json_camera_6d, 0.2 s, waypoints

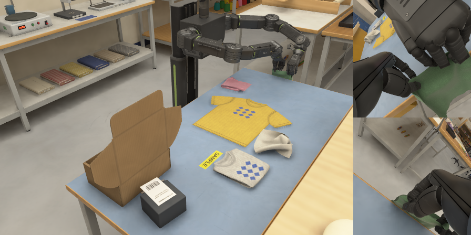R 629 -304 1964, 4 84 55, 64 -44 63, 0, tips 13 28 105, 17 40 105, 4 41 105, -11 39 102, -23 40 92. L 699 -275 1914, 4 84 54, 64 -44 63, 0, tips 15 -34 104, 17 -47 105, 2 -40 106, -11 -38 102, -23 -40 92. Base. Camera 882, -4 -84 -55
{"right": {"position": [0.629, -0.304, 1.964], "rotation": [-0.766, -0.326, 0.554, 0.642, -0.440, 0.629], "gripper": 0.000, "thumb": [0.013, 0.028, 0.105], "index": [0.017, 0.040, 0.105], "middle": [0.004, 0.041, 0.105], "ring": [-0.011, 0.039, 0.102], "little": [-0.023, 0.040, 0.092]}, "left": {"position": [0.699, -0.275, 1.914], "rotation": [-0.764, -0.324, 0.557, 0.643, -0.440, 0.627], "gripper": 0.000, "thumb": [0.015, -0.034, 0.104], "index": [0.017, -0.047, 0.105], "middle": [0.002, -0.040, 0.106], "ring": [-0.011, -0.038, 0.102], "little": [-0.023, -0.040, 0.092]}, "base": [0.000, 0.000, 0.000]}

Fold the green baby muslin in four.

{"right": {"position": [0.610, -0.284, 1.950], "rotation": [-0.761, -0.331, 0.559, 0.648, -0.443, 0.620], "gripper": 0.000, "thumb": [0.015, 0.050, 0.097], "index": [0.016, 0.028, 0.099], "middle": [0.004, 0.037, 0.102], "ring": [-0.011, 0.039, 0.102], "little": [-0.023, 0.040, 0.092]}, "left": {"position": [0.681, -0.255, 1.899], "rotation": [-0.764, -0.325, 0.557, 0.643, -0.453, 0.618], "gripper": 0.000, "thumb": [0.015, -0.052, 0.096], "index": [0.017, -0.039, 0.102], "middle": [0.004, -0.034, 0.102], "ring": [-0.011, -0.038, 0.102], "little": [-0.023, -0.040, 0.092]}, "base": [0.000, 0.000, 0.000]}
